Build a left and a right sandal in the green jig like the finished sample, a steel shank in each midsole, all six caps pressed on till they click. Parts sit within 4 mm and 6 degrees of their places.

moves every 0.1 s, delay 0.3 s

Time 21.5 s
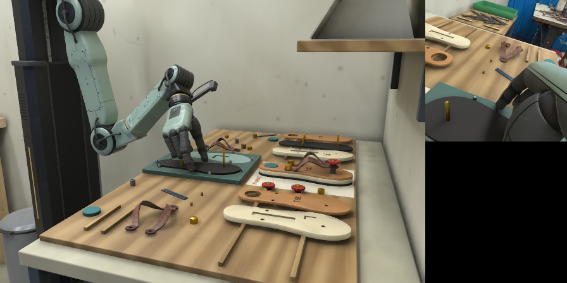C515 R495576487536592485465498406050t520508648i520601650m508552588r487549577e419577555

hold
Rt499501501
Rt499500501i500501500
R500495500t498498500i500504500
R500487500i500503500
R506479504t500499500i500503500
R514475509i500501500
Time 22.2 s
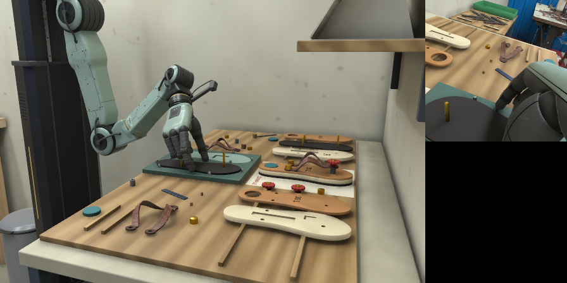C515 R495576487536592485465498406050t520508649i520602650m508552589r487549580e419577554

R526478515t501501500
R537486522
R543492526
R545494527
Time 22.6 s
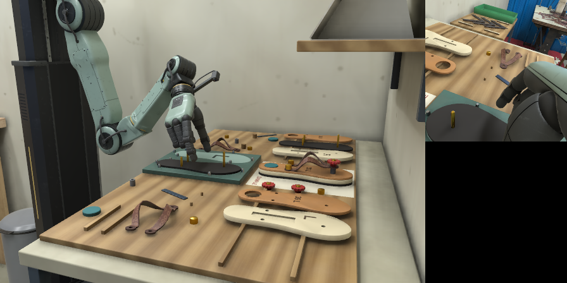C515 R501565491536592485465498406053t519507649i520605650m508553589r487549580e429574552

R544495526501500500500
R544496526
R544497526
R544498527
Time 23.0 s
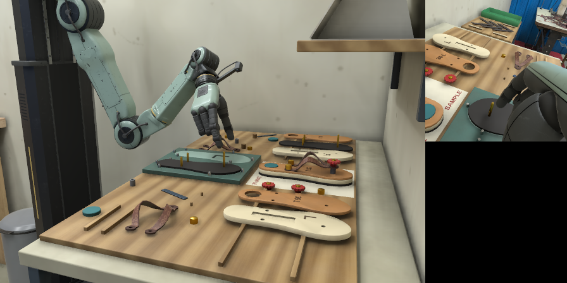C515 R518563502535592484465498406052t519507649i520605650m508553589r487549580e444569554

R544499527501500500500
R544499526
R544499526501499500500
R544500527
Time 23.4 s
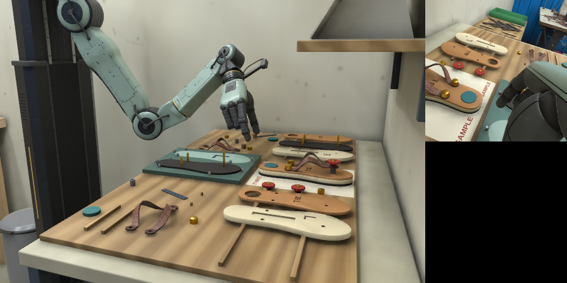C515 R540562515534593485464498407052t519507649i520605650m508553589r487549580e458561559

R544501526501499500500
R544501526
R542501525502500500500
R539502523
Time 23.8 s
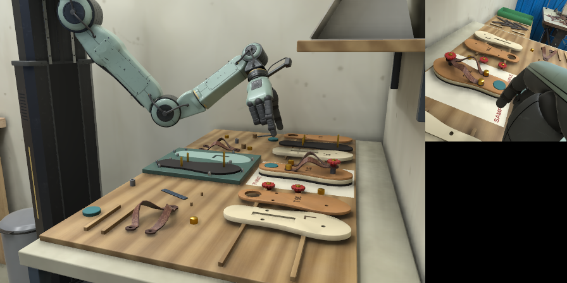C515 R558562526534593485465498406052t519507649i520605650m508553589r487549580e472550565

R536503521501499500500
R531504518501499500500
R528504516
R523505512501500500500
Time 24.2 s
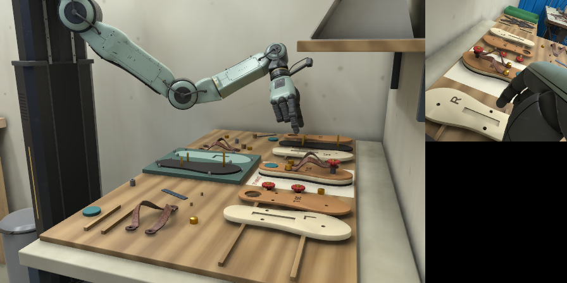C515 R576563538532594487464499407052t519507649i520605650m508553589r487549580e484535570

R517506509
R511505506
hold
hold
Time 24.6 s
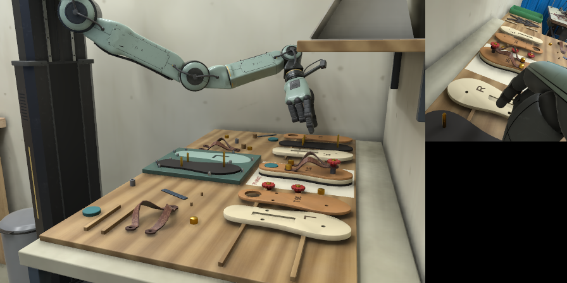C515 R588565545531594487464499407052t519507649i520605650m508553589r487549580e492521573

hold
hold
R500509500501499500500
R500517500
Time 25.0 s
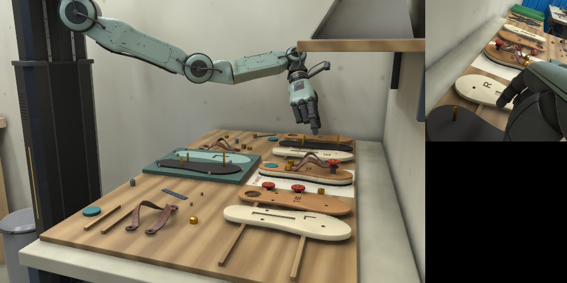C515 R589566546532594488465500406052t519507649i520605650m508553589r487549580e493520573

R499521499500499500500
R500521500
R500518500
R500513500
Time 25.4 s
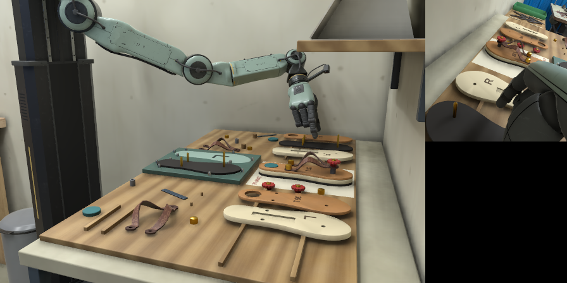C515 R589572546532594489466500406052t519507649i520605650m508553589r487549580e492522573

R500509500
R500504500t500501500i500499500
Rt500504500i500496500
R500501500
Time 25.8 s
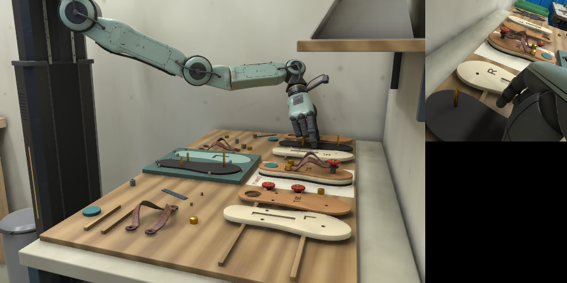C515 R589578546532594489466500406052t519507649i520605650m508553589r487549580e492522573

Rt500504500i500496500
Rt500504500i500496500
Rt500504500i500495500
Rt500504500i500495500
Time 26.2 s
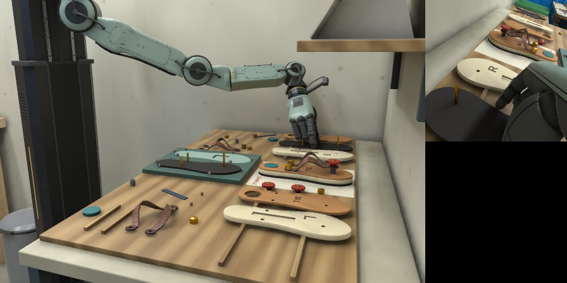C515 R589579546532594489466500406047t519511649i520601650m508553589r487549580e492521573

Rt500499500i500500499
Rt500503500i500497500m500500499r500500499
Rt500506500i500494500m500500496r500500496
hold
R499499500t501507500i501493500m500500496r500500496
R499494500m500500496r500500497
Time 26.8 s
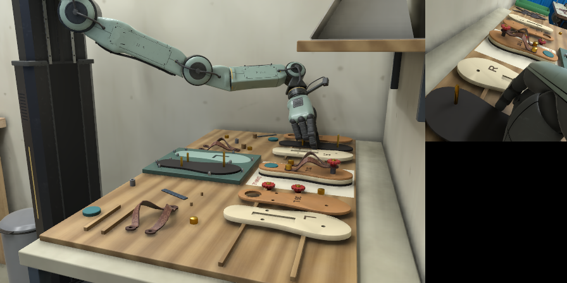C515 R589579546532594489466500406042t519514649i519597650m508553588r487549578e492521573

R498489499t501507499m500500496r500500497
R491487497t500507499m500500496r500501497
R483487494m500500496r500501497
R479488492
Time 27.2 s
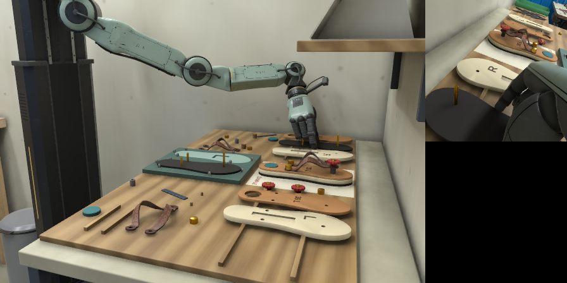C515 R589577545532594489466500406040t520515649i520595650m508553582r487549573e491523573

R476491491m500501498r500501498
R475494491
R479496492t500507500i500492499
R486497494
